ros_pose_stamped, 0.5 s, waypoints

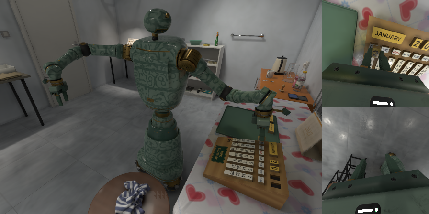R 531 -413 924, 0 0 -100, -81 -58 0, 55. L 133 679 877, -2 21 -98, 100 9 0, 21. Base. Camera 899 615 1369, -72 -50 -48, -57 82 -1
right_pose: {position: {x: 0.5310, y: -0.4125, z: 0.9244}, orientation: {x: -0.890, y: 0.456, z: 0.001, w: 0.002}}
right_gripper: {position: 0.0555}
left_pose: {position: {x: 0.1328, y: 0.6788, z: 0.8771}, orientation: {x: -0.671, y: -0.734, z: -0.072, w: 0.079}}
left_gripper: {position: 0.0209}
base: {forward: 0.0000, left: 0.0000, turn_left: 0.000}

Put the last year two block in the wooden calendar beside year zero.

right_pose: {position: {x: 0.5313, y: -0.4125, z: 0.9241}, orientation: {x: -0.890, y: 0.456, z: 0.001, w: 0.002}}
left_pose: {position: {x: 0.2921, y: 0.7261, z: 0.8868}, orientation: {x: -0.674, y: -0.728, z: -0.088, w: 0.091}}
left_gripper: {position: 0.0110}
